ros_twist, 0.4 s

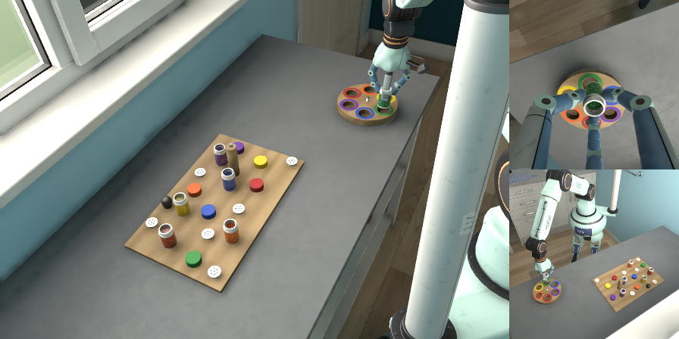R 560 -101 94, 1 0 -100, 8 100 0, 27, tips 0 -21 146, 19 11 146, -19 11 146. Base. Camera -308 482 854, 68 -16 -72, -29 -96 -6

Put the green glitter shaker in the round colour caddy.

twist: {linear: {x: 0.007, y: -0.018, z: -0.002}, angular: {x: 0.00, y: -0.01, z: 0.01}}
gripper: {position: 0.012}
thumb: {thumb_x: 0.000, thumb_y: 0.000, thumb_z: 0.000}
index: {index_x: 0.000, index_y: 0.000, index_z: 0.000}
middle: {middle_x: 0.000, middle_y: 0.000, middle_z: 0.000}
cmd_vel: {linear: {x: 0.000, y: 0.000}, angular: {z: 0.000}}
